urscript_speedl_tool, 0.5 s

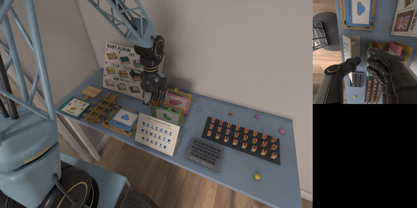R -35 543 531, 0 100 0, 43 0 90, 17, tips 0 -23 176, 30 17 178, 0 17 178, -30 17 178. Base. Camera 1540, -3 73 68, 100 4 0

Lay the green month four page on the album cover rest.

speedl(in_tool([-0.113, 0.029, 0.029, -0.10, -0.01, 0.00]), a=5)
rq_move(229)
set_thumb([0.000, 0.004, 0.000])
set_index([0.000, 0.000, 0.000])
set_middle([0.000, 0.000, 0.000])
set_ring([0.000, 0.000, 0.000])
set_base([0.000, 0.000, 0.000])
